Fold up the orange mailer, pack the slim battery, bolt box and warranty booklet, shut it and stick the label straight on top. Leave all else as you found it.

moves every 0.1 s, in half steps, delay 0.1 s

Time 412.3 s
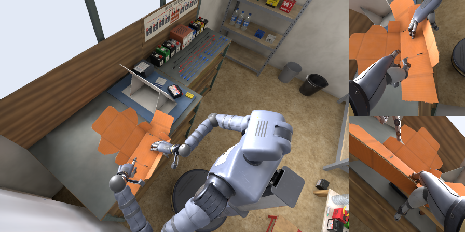C558 R504775350478597509410476536096t515484621i521606624m504607625r487607622l472603603e592740397 L465760307500599483496483402000t538417587i527357597m505462586r491470585l481468593e503732230

Rm501485502 L496558485478492502500t492500500m501504488r501504488l504503494
Rt499500500 L498546492488496501500t494500500m501503489r500502490l503502495
L499534498t496500500m500501491r500500492l503501495
L500530500t497499500m500499494r500499494l502500496
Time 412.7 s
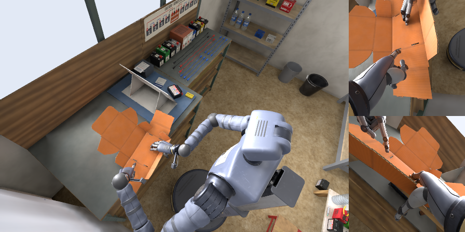C558 R504775350478597509410476536096t514484620i521606624m504607625r487607622l472603603e592740397 L464770305500596473500473404000t528417588i527357597m506466572r492472572l483473586e504734231

R506514498496502493500 L495524504498504501500m500497495r500498495l502500496
R509514493496512493500t501500500 L485512514500512500500m500497496r499498495l502500496
R509514489496520493500 L475510524498520499500t499500500i499501502m500497497r499498495l501500496
R511514489496522493500t501502502m500484502 L471508529496522499500i498502503m500496497r499497496l501500496
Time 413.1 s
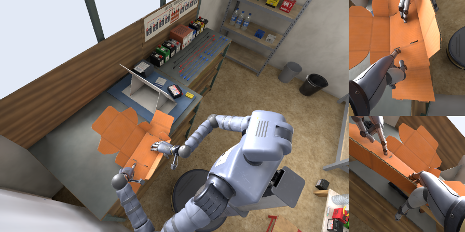C558 R505775349479597511414476544096t515484621i521606624m505607625r487607622l472603603e591741394 L460773308497597474489474404000t526416588i529355595m505462566r491469565l483473580e502734234

R510514491496520495500t500500501 L475502528498520501500i496503504r500497496l501500496
R509514495498512494500t500501501 L483488515500510500500i494505506r500497496l501499496
R508514498498506492500t500502501 L492474502502498499500i493503503r500497496l501499496
R506514500m498484502 L495464497506494500500i497500500r499497497l501499496
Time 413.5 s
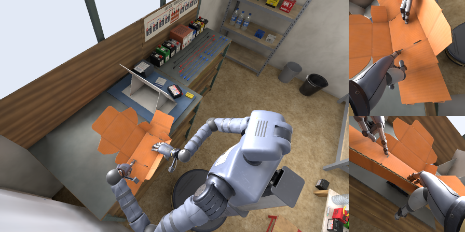C558 R505775348480597512417476551096t515485622i521606624m506607625r487607622l472603603e590743390 L458770310497597477483476404000t526416588i523359600m506460564r491466561l483473575e499733238

L497466497506496500500i502498498r499497497l501499495
Rm497484502 L498480499504498499500i504498497l501499495
Rt500501500 Ll501499496
Li502498497l500499496
